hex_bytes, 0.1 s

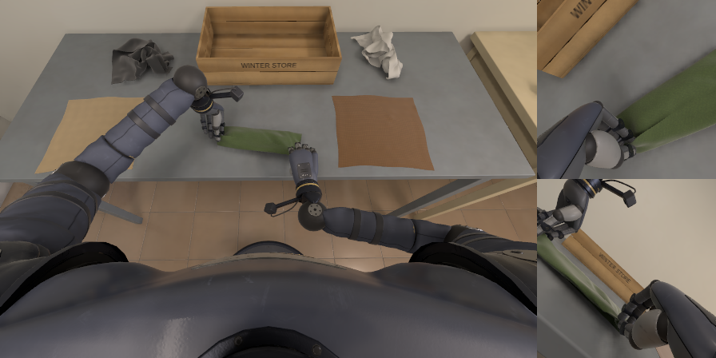R 79 567 334, 0 72 69, -14 -69 71, 0, tips 15 44 122, 21 55 125, 4 52 124, -13 50 121, -27 52 109. L -161 568 407, -3 91 -41, -6 -42 -91, 0, tips 14 -39 125, 22 -49 125, 3 -47 126, -13 -47 122, -28 -49 109. Base. Head 0 66. Camera 597, 0 91 41, 100 0 0

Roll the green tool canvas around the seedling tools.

800800800800800800FFE8008008008008008008008008008008008008008008007FA8227ED86A81380AFFF800800800800800800800800800800800800800800800800800800800800
